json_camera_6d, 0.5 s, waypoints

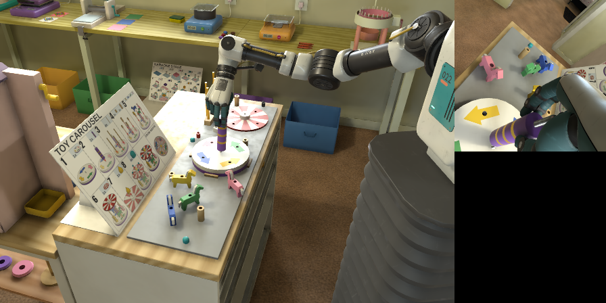R -14 -100 1316, -4 82 56, -30 53 -79, 22, tips 16 28 124, 24 64 125, 6 66 125, -10 43 55, -22 42 51. Base. Camera 1652, 0 -81 -58
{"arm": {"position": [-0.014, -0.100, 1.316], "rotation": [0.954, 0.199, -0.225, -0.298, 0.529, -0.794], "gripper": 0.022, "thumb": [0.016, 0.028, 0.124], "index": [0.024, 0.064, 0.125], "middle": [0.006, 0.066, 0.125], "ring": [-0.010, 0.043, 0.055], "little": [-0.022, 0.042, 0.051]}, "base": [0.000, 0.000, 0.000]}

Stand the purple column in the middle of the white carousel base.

{"arm": {"position": [-0.018, -0.102, 1.324], "rotation": [0.956, 0.192, -0.222, -0.291, 0.540, -0.790], "gripper": 0.007, "thumb": [0.018, 0.053, 0.114], "index": [0.022, 0.050, 0.121], "middle": [0.006, 0.052, 0.119], "ring": [-0.010, 0.043, 0.056], "little": [-0.021, 0.042, 0.051]}, "base": [0.000, 0.000, 0.000]}
